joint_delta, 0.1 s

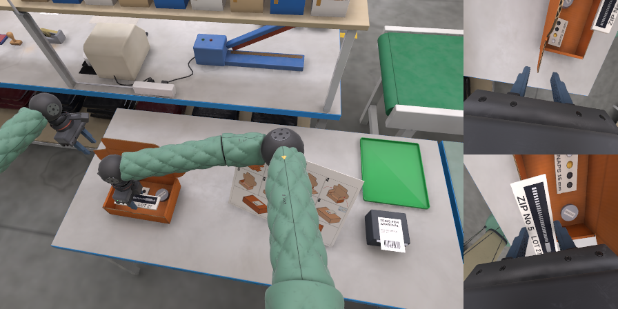R joints 75 16 -95 99 76 -83 15, 668 139 153, -4 1 -100, 94 -35 -4, 49. L joints 73 45 -75 84 90 -88 -73, 874 283 241, -10 -20 -97, -93 35 2, 41. Torso joints 801. Base. Camera 177 -178 1125, 53 -4 -85, -18 -98 -6

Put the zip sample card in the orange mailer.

R484486491461485521479494 L500499500500499500501500 T501 B500500500
